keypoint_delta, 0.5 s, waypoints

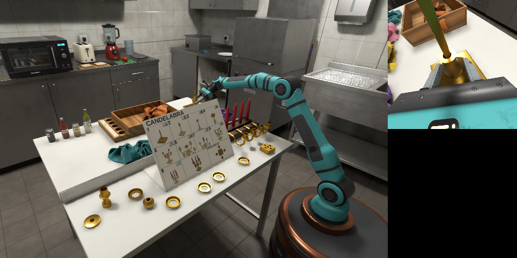R 22 607 1565, -79 51 -36, -41 0 91, 52. Base. Camera 663, 1 47 88, 100 -2 0

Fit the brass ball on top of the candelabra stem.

R510489505 B500500500
